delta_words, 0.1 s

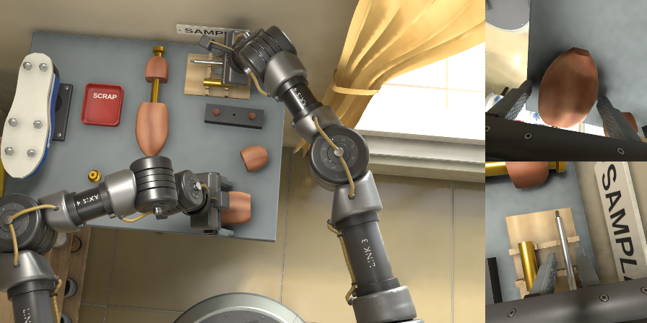R -35 1258 524, -37 89 27, 8 -26 96, 28. L -19 1267 194, 43 90 0, -1 0 100, 96. Base. Camera 1286, 1 97 23, 100 -1 0

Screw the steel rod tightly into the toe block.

R right 0 tipaway 0 L right 0 B500500500
